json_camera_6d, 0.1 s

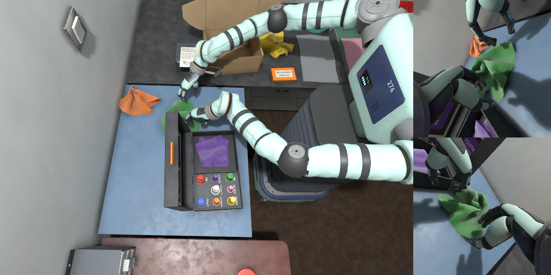R -72 -177 951, -1 48 88, -82 50 -28, 34, tips 12 16 104, 17 63 105, 3 62 106. L -38 -56 910, -10 52 85, 97 25 -4, 32, tips 13 -17 104, 18 -61 105, 3 -62 105. Base. Camera 870, 2 -39 -92
{"right": {"position": [-0.072, -0.177, 0.951], "rotation": [0.573, 0.722, -0.388, -0.820, 0.500, -0.280], "gripper": 0.034, "thumb": [0.012, 0.016, 0.104], "index": [0.017, 0.063, 0.105], "middle": [0.003, 0.062, 0.106]}, "left": {"position": [-0.038, -0.056, 0.910], "rotation": [0.230, -0.818, 0.528, 0.968, 0.249, -0.035], "gripper": 0.032, "thumb": [0.013, -0.017, 0.104], "index": [0.018, -0.061, 0.105], "middle": [0.003, -0.062, 0.105]}, "base": [0.000, 0.000, 0.000]}

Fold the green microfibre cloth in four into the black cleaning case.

{"right": {"position": [-0.080, -0.173, 0.953], "rotation": [0.567, 0.728, -0.385, -0.823, 0.494, -0.279], "gripper": 0.034, "thumb": [0.013, 0.016, 0.104], "index": [0.017, 0.063, 0.105], "middle": [0.003, 0.062, 0.105]}, "left": {"position": [-0.042, -0.053, 0.914], "rotation": [0.225, -0.814, 0.536, 0.968, 0.249, -0.027], "gripper": 0.032, "thumb": [0.013, -0.017, 0.104], "index": [0.018, -0.062, 0.105], "middle": [0.003, -0.062, 0.105]}, "base": [0.000, 0.000, 0.000]}
